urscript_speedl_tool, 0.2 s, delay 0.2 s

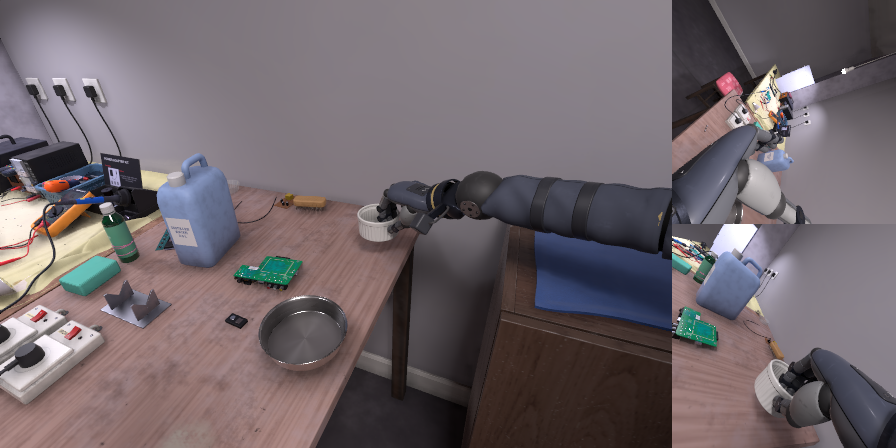R 83 382 609, -24 89 37, -57 -44 69, 1, tips 16 40 123, 21 58 125, 4 54 125, -13 61 121, -28 53 109. L -174 42 69, 13 -17 98, 93 -31 -18, 96, tips 15 12 123, 21 -106 124, 4 -106 125, -13 -107 122, -28 -104 102. Camera 492, -4 52 85, 100 7 0

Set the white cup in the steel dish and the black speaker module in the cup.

speedl(in_tool([0.224, -0.030, -0.025, -0.02, 0.32, -0.64]), a=5) # right
rq_move(255) # right
set_thumb([0.000, 0.000, 0.000]) # right
set_index([0.000, 0.000, 0.000]) # right
set_middle([0.000, 0.000, 0.000]) # right
set_ring([0.000, 0.000, 0.000]) # right
set_little([0.000, 0.000, 0.000]) # right
speedl(in_tool([0.000, 0.000, 0.000, 0.00, 0.00, 0.00]), a=5) # left
rq_move(0) # left
set_thumb([0.000, 0.000, 0.000]) # left
set_index([0.000, 0.000, 0.000]) # left
set_middle([0.000, 0.000, 0.000]) # left
set_ring([0.000, 0.000, 0.000]) # left
set_little([0.000, 0.000, 0.000]) # left
